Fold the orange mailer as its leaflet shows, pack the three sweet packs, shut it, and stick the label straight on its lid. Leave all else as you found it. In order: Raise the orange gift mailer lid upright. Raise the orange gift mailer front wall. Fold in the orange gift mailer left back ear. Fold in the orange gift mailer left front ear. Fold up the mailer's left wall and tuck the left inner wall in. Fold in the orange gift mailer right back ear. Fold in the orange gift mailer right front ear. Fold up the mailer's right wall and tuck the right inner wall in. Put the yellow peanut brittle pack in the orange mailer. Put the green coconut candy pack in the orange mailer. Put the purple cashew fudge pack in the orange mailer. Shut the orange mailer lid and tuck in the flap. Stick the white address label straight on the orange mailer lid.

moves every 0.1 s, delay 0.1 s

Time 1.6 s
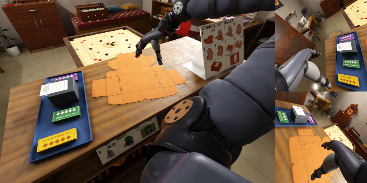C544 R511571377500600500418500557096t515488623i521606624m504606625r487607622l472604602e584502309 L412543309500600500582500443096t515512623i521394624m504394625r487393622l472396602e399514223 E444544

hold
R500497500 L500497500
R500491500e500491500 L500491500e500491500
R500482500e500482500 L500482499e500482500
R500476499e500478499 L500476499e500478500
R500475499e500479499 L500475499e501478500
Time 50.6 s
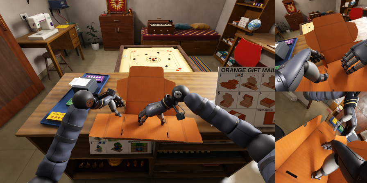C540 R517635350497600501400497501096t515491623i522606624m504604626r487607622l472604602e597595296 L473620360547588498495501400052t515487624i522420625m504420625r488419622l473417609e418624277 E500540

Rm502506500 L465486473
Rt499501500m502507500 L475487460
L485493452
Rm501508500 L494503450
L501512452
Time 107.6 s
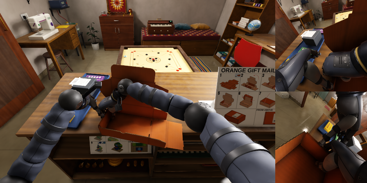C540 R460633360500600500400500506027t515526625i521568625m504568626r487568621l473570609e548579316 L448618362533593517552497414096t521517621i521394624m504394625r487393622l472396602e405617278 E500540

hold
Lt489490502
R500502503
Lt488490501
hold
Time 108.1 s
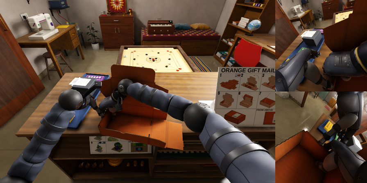C540 R461634360500600500400500506027t515526625i521568625m504568626r487568621l473570609e548580315 L448618362533593517552497415096t521517621i521394624m504394625r487393622l472396602e405617278 E500540

hold
Lt490490502
Lt490491501
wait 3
Lt489491502
hold
hold
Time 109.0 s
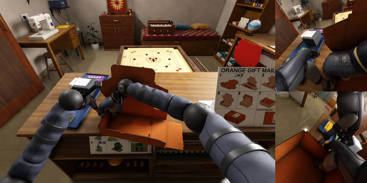C540 R461634360500600500400500506027t515526625i521568625m504568626r487568621l473570609e548580315 L448619362533593517552497415096t521517621i521394624m504394625r487393622l472396602e405617278 E500540

Lt489489502
hold
hold
Lt488490502
Lt488490501
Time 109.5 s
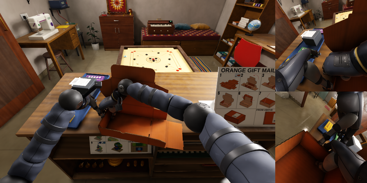C540 R460634360500600500400500506027t515526625i521568625m504568626r487568621l473570609e548580316 L448618362533593517552497415096t520516621i521394624m504394625r487393622l472396602e405617278 E500540

Lt488490501
hold
hold
Lt489490502
hold
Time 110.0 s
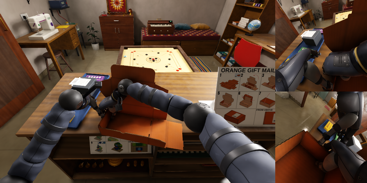C540 R461634360500600500400500506027t515526625i521568625m504568626r487568621l473570609e548580315 L448618362533593517552497415096t520517621i521394624m504394625r487393622l472396602e405617278 E500540

hold
hold
Lt488489502
Lt488490501
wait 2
Lt490490502
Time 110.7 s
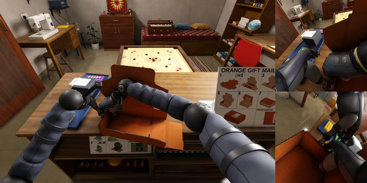C540 R460634360500600500400500506027t515526625i521568625m504568626r487568621l473570609e548580316 L448618362533593517552497415096t520516621i521394624m504394625r487393622l472396602e405617278 E500540

hold
Lt489490502
Lt489489502
Lt489489502
hold
Lt489490501
hold
Lt488490501
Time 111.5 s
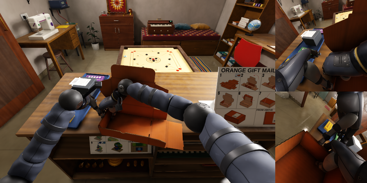C540 R460634360500600500400500506027t515526625i521568625m504568626r487568621l473570609e548580316 L448618362533593516552497414096t520516621i521394624m504394625r487393622l472396602e405617278 E500540

hold
Lt489491501
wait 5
Lt488490502
hold
hold
hold
hold
Lt488488502
hold
Lt488489502
hold
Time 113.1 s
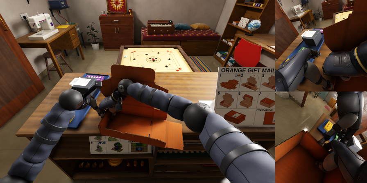C540 R460634360500600500400500506027t515526625i521568625m504568626r487568621l473570609e548580315 L448618362533593517552497415096t520517621i521394624m504394625r487393622l472396602e405617278 E500540

hold
Lt487490501
hold
hold
Lt488490501
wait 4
L504517500t489491501
L504506500
L503496502
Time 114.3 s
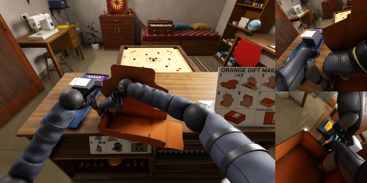C540 R460634360500600500400500506027t515526625i521568625m504568626r487568621l473570609e548580315 L449618361532594516552497415096t517513622i521394624m504394625r487393622l472396602e406617278 E500540

L499488501
L492484498t499499501
L487486495t504504501
L491492496t505504501
hold
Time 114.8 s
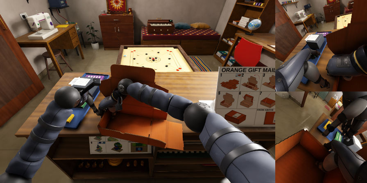C540 R461634360500600500400500506027t515526625i521568625m504568626r487568621l473570609e548579314 L445611360528594521553503415096t513512623i521394624m504394625r487393622l472396602e404615278 E500540

hold
L500501500
hold
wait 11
Rt500499500
hold
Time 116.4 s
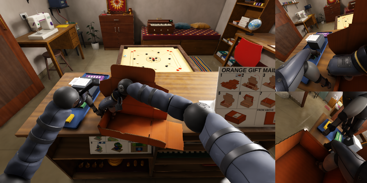C540 R460634360500600500400500506028t515526624i521568625m504568626r487568621l473570609e548579314 L445612360527594521553503415096t515512623i521394624m504394625r487393622l472396602e404615278 E500540

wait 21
Rt501499500
hold
hold
hold
hold
hold
Rt500499500
hold
hold
hold
hold
hold
hold
hold
hold
hold
hold
Rt500500501
R500497498500503500500 L497501496
R498490493500509500500 L490503489500501500500
R497482490500511500500 L485504484500502500500
R498475490500509500500 L485504483e482499480
R499472491500506500500t500500499 L489503487500501500500
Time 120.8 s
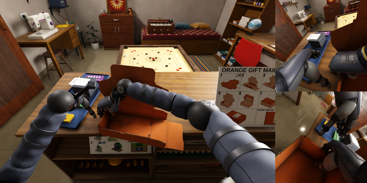C540 R460629357500600500402500518028t515526625i521568625m504568626r487568621l473570609e553575316 L441613355528594520552503415096t515512623i521394624m504394625r487393622l472396602e398616271 E500540

R499469494
R499471497t500507500i500497501m500494500r500495500l500495500
R498480499t500505500
R498490500t500505500i500495500m500494499r500495500l500495500e499492501 L500500500
R498496500t500505500i500493500m500494500r500495500l500495500e498494501
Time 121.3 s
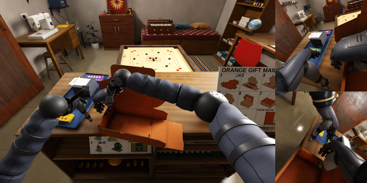C540 R459615354500600500402500522019t515530625i521565626m504563626r487564621l473566609e554569317 L439614352528594520551503414096t515512623i521394624m504394625r487393622l472396602e396615269 E500540

Ri500494500m500495500r500495500l500495500
Rt500505500i500494500m500495500r500495500l500495500
Rt500505500i500493500m500494500r500495500l500495500
Rt500505500i500493500m500494500r500495500l500495500
Rt500505500i500494500m500495500r500495500l500495500
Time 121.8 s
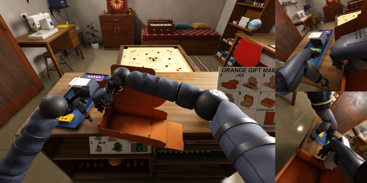C540 R458615355500600500402500522002t515538625i522555626m504554626r487556622l473558609e554568317 L439614352528594520551503414096t515512623i521394624m504394625r487393622l472396602e396616269 E500540

Rt500503499m500499499r500496500l500496500
Rt501510497i499493498m500496499r500497500
R500499499t502519493i498489496m500495498
R500498497t502516494i499492496
Rt501504499i500497499m501500500
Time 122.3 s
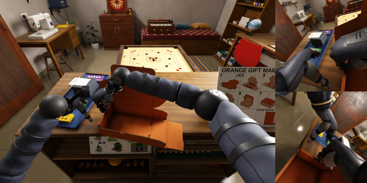C540 R458615354500600500402500522000t514543624i521550626m504549625r487551622l473553609e554568317 L439614352528594520551503414096t515512623i521394624m504394625r487393622l472396602e396616269 E500540

Rt501500500i500499500
hold
R500499500
Rt500503499i500498499m499500500
hold
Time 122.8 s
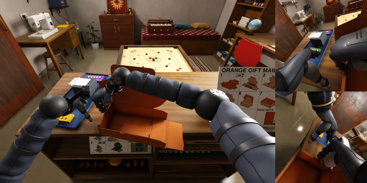C540 R458614354500600500402500522000t514541624i521551626m505550625r487551622l473553609e554568317 L439614352528594520551503414096t515512623i521394624m504394625r487393622l472396602e396616269 E500540

hold
Rt501503499
Ri500497499
Rt501503499
Rm500499499
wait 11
Rt501503499
hold
hold
hold
hold
hold
hold
R501505500
R502509500
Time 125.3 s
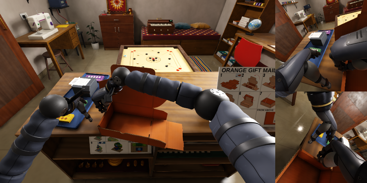C540 R458614354500600500402500522000t515542624i522552626m504550625r487551622l473553609e554568317 L439614352528594520551503414096t515512623i521394624m504394625r487393622l472396602e396616269 E500540

R502510500
R500508500i499496499m501498500r500498500l500499500
R500511500t502515494i499489496m501495498r500496500l500496500
R500514500t504526487i498482492m501492496
R500515500t504527488
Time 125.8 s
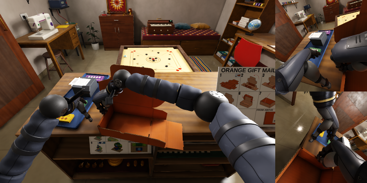C540 R458617355499600501402499522000t514544623i521550625m504551626r487548622l473550609e554570318 L439614353528594520551503414096t515512623i521394624m504394625r487393622l472396602e396616270 E500540

Rt504527487i498483492
Ri500482492m501490495
Rt505528486i500481492
Rt505528485i498481491
Rt505529484i498480490m500489494
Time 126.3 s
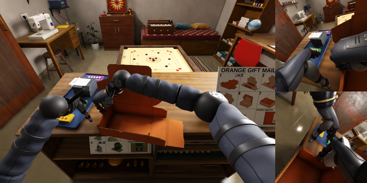C540 R458617355499600501402499522000t514545623i521550625m505552626r487547622l473549609e554570318 L439614353528594520551503414096t515512623i521394624m504394625r487393622l472396602e396616270 E500540

Rt505530483m500488494
R502514500
hold
Rt505531483
Rm497488494
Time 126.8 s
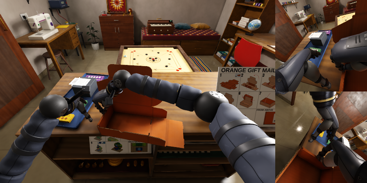C540 R458617355499600501402499522000t515545623i521550626m508552626r487547622l473549609e554570318 L439614353528594520551503414096t515512623i521394624m504394625r487393622l472396602e396616270 E500540

hold
hold
hold
hold
hold
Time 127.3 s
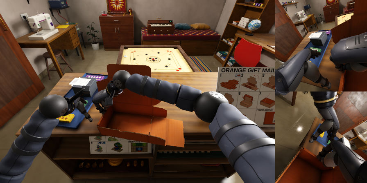C540 R458617354499600501402499521000t512545623i521549625m504552626r487547622l473549609e554570318 L439613353528594520551503414096t515512623i521394624m504394625r487393622l472396602e396616270 E500540

hold
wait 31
R503504502t507529484i498482491
R504495502t506522489i499487494m500492496r500502500l499502500
R506487501499502500500t504500499i500506501m500504499r500506499l499509501
R512481497500503501500t504493502i501505500m500503499r500507500l499507500
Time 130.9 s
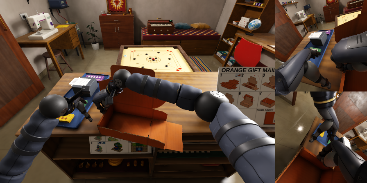C540 R460614353500600500403500522000t511546622i517552626m503553626r487549621l472552609e556568317 L439614352528594520551503414096t515512623i521394624m504394625r487393622l472396602e396615269 E500540

R527484493501506502500t504484502i503510500m500512501r500514501l500512500e533489500
R541491490500509502500t503491502i501504500m500503500r500506501l501505500 L501499499500501500500t500499500i500501500m500501500r500501500l500501500
R549494490500511503500t501488501i501510500m501509500r500511500l500507500 L506500500500508502500
R550493489500511503500t500496500i501504500m501502499r500504500 L510499501500515505500t500499501i500502501m500502500r500502500l500501501
R549492488500511503500t500489500i500511500m500510500r500509500l500511500 L512498500500517506500
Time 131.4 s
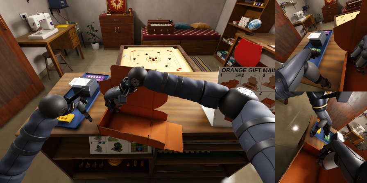C540 R478609349496600501407496536016t515531624i521562625m504563625r487563622l472564609e581566313 L440614352527595518544504410096t515511623i521395624m504395625r487395622l472397602e395614270 E500540

R548493488500511503500t500497500i500503500m500502500r500502500l500504500 L513498500500518505500t500498501i500502501m500502500r500502500
R548494489500512503500t500491500i500509500m500509500r500509500l500509500 L512499500500518505500
R546495489500513503500t500497500i500502500m500503500r500503500l500503500e544495474 L512498500500518506500t501500500m499500500r500502500l500501501
R538497490499515503500t500490500i500510500m500510500r500511500l500510500e535498476 L513498499500518506500t500494502i500503501m500502500
R528499492499516504500t500491500i500509500m500509500r500509500l500509500e525501480 L513498500500517505500t500497500i500502500m500503500r500502500
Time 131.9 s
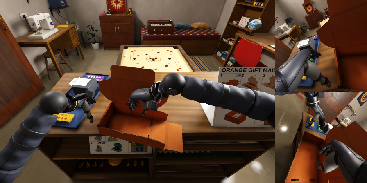C540 R505605343489599504421489560037t515521624i521573626m504573625r487573622l472576610e606565300 L447612352520598509507507401096t515508624i521398625m504397625r488398622l473399604e393610273 E500540

R521501493499517504500 L512499500500517505500t500494501m500501500l499501501
R518501494499518503500 L512498500500518505500t500488502i500504501m500503500r500502500l499501501
R518501494498517503500 L512498500500518506500t500501500i500499499m500502500
R518502494498517503500t500499500 L512498500500518506500t500503499i500497498m500503500r500502500l500502501
R518502494499518503500 L513498499500518505500
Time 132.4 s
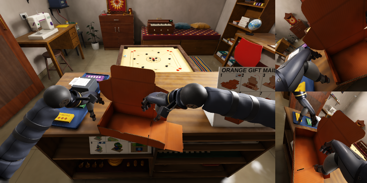C540 R515605339484599506442486580051t515514624i521580626m504580625r487580622l472583610e615567292 L453612352512599503476506403083t515501626i521405627m504401625r488400622l472401605e393606278 E500540

R517502493499517504500 L513498499500518505500t500500499m500502500r500502500l500501500
R517501493499517504500 L513499500500518505500r500502500
R517501493499517503500 L514499500500517505500i501495498m500502500r500502500
R517501494499517503500 L520503497500514505500t500492501i500496499m500503500
R517502494499517503500 L525509496500511504500t500499500i500494498m500501500l499497499
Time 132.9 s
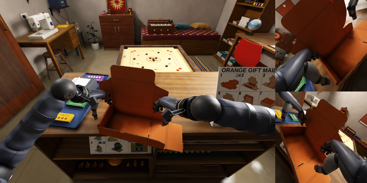C540 R525606336480597510473484595052t515513624i521580626m504580625r487580622l472583610e620570285 L461611351503600501445502417083t515502624i521405627m504404625r488403622l473406607e396603285 E500540

R517502493499517503500 L526522495500507502500t500501500i500496498
R515502494499515503500 L522535495
R508501497499509502500 L513542497t500502500
R502500499 L502541499
Re500496501 L492528501500498500500
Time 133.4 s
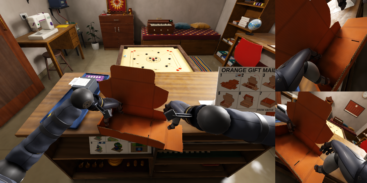C540 R531607333478596514498485599052t515513624i521580626m504580625r487580622l472583610e621571282 L471627349500600500438500422083t515502625i520404627m504404625r488403622l472403606e400611281 E500540

L486512502500496500500t500496500i501494498m500501500
L484503501500493500500t501486501i500499500m500504500
L485501500500491500500t501477500i500505501m500506500
L486500500500490500500t501480500i500507501m500505500
L487500500500490500500t499514499i500498498m500496500
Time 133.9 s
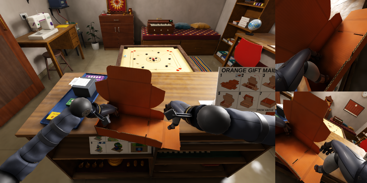C540 R531607333478597514498485599052t515513624i521580626m504580625r487580622l472583610e621571282 L464633350500600500447500415061t516484625i521407628m504409625r488403622l472403606e397611276 E500540

L493499499t499521499i500495497
L499499500t499513499i500499498m500501500r500505500l500504502
L509498500500502500500t500506499i500499499m500499500r500501500l500501500
L516497500500506500500t500502500m500499500
L513497501500512500500
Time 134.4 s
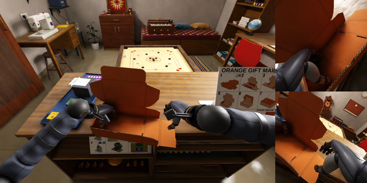C540 R531607333478597514498485599052t515513624i521580626m504580625r487580622l472583610e621571282 L465632350500600500450500414080t515501624i521405625m504406625r488405622l472405607e398612277 E500540

L506499502500517500500i501500500r500500499
L502500503500518499500t500499500i500501500r500501500l500500501
L500500503500518499500t500501500l500501501
L501500502500518500500t500496501i500504501m500502500
L502499502500519500500t500498500i500501500r500501500
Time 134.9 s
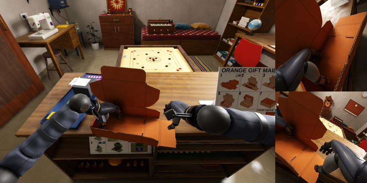C540 R531607333478597514498485599052t515513624i521580626m504580625r487580622l472583610e621571282 L467632351500600500426500432081t515501625i521406625m504405625r488405622l472404607e397608281 E500540

L502500502500519500500t500495500i500503500m500501500
L502500502500518500500t500501499i500500499m500501500r500502500l500501501
L502500502500518500500t500499500i500502500m500502500
L501499503500518500500t500501500i500500501m500501500
L501500503500518500500i500499500m500501500
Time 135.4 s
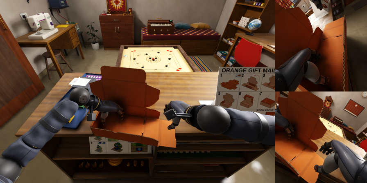C540 R531607333478597514498485599052t515513624i521580626m504580625r487580622l472583610e621571282 L468632352500600500407500462074t515498625i521409625m504408625r488407622l472406607e399605286 E500540

L502500502500519500500t500501500i500500499r500501500l500501501
L502500502500519500500t500496500i500503500m500501500
L501501502500517500500t500499500i500501500
L501505502500513500500
L501511501500508500500i500499500
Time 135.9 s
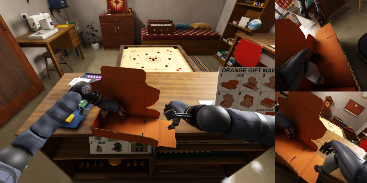C540 R531607333478597514498485599052t515513624i521580626m504580625r487580622l472583610e621571282 L469632353500600500400500495072t515497625i521410625m504409625r488408622l473409608e403602292 E500540

L500515500i500499500
L500516500500501500500
L499514500
hold
Lt500498500m500498501
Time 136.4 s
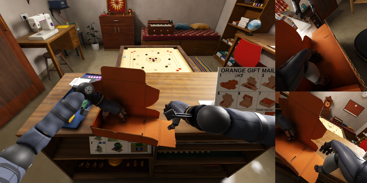C540 R531607334478597514498485599052t515513624i521580626m504580625r487580622l472583610e621571283 L469635355500600501400500500074t515499624i521410625m504410625r488408622l473409608e404603293 E500540

hold
Lt499497500
Lm500497501
R500501503
R499502504
Lt499496500i500499500
Lm500497502
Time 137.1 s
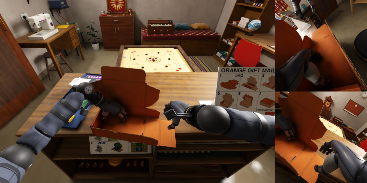C540 R531607334478597514498485599052t515513624i521580626m504580625r487580622l472583610e621571283 L469635354501600501400501501074t515499624i521409625m504410625r488408622l473409608e404603293 E500540

Li500499501m500496502
Lt499496501
Re500505499
Re496517498
Re494528496 Lm499496501
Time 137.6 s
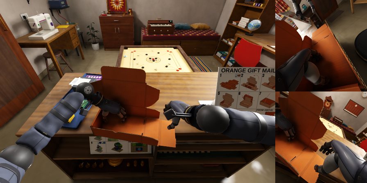C540 R531607334478597514498485599052t515513624i521580626m504580625r487580622l472583610e621574283 L469635355501600501400501500074t516498624i521409626m504409625r488408622l473409608e404603293 E500540

Re492532495 Lt498496500i500500499
Re490533494 Lt499495500i500498499m499499500
Re488534494 Lt500491500i500501500m500501500
Re485535494 Li500502500m500502500
Re482536493 Lt500493501m500501501
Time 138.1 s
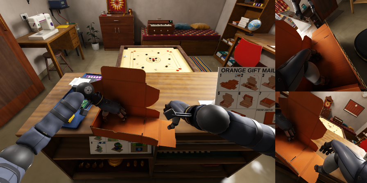C540 R531606334478597514497485599052t515513624i521580626m504580625r487580622l472583610e615592280 L469635354501600501400501501074t515498624i521408625m504409625r488408622l473409608e404603293 E500540

Re479537492 Lt500495501i500501501
Re475537492
Re472536492 Lt500496500
Re468535491 Lt500495500
Re464534491 Lt500490500i500503499m500502500
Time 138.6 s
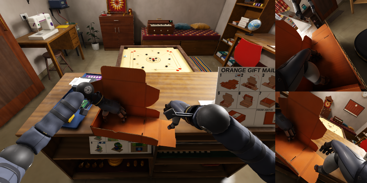C540 R531607334478597514497485599052t515513624i521580626m504580625r487580622l472583610e601612275 L469635354501600501400501501074t516498624i521409626m504410625r488408622l473409608e404603293 E500540

Re461531491 Lt500491501i500503500m500501500
Re458528491 Lt500492501i500502500
Re457525491 Lt500494501i500501501
Re469516494 Lt500495500
Lt499496501i499500500m500500501
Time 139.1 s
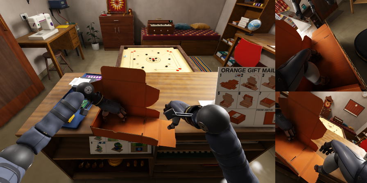C540 R531607334478597514497485599052t515513624i521580626m504580625r487580622l472583610e580627270 L469635354501600501400501501074t516498624i521409626m504410625r488408622l473409608e404603293 E500540

L499514499t500495501i500501500
hold
Lt500492500i500502500m500501500
R500502504 Lt500487500i500504500m500502500
R503510515498503504500
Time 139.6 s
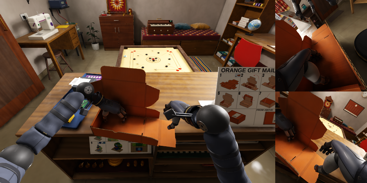C540 R531607334478597514497485599052t515513624i521580626m504580625r487580622l472583610e580627270 L469635354501600501400501500074t515498624i521409626m504410625r488408622l473409608e404603293 E500540

R507520527495506509500 Lt500489500i500504500
R509527534494508512500 Lt500492500i500503500m500501500
R508529537494509514500 Lt500493501i500502501m500501501
R503529537495509513500 Lt500495501i500501501m500500501
R496527535496508511500
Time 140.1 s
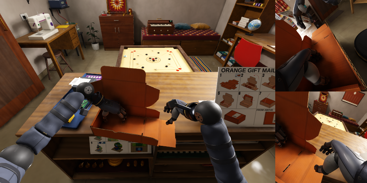C540 R534618349461592509512495599052t515513624i521580626m504580625r487580622l472583610e575630267 L469635354501600501400501500074t515498624i521409626m504410625r488408622l473409608e404603293 E500540

R482521525497505507500e484502506
R470513512r500501500e492499507 Lt500492500i500502500m500501500
R471506493500501500500e497501497 Lt500490500i500503500
R478503477t500497500i500503500m500502500r500503500l500503500e498506487
R480501470500501501500e504506485 Lt500492501i500503500
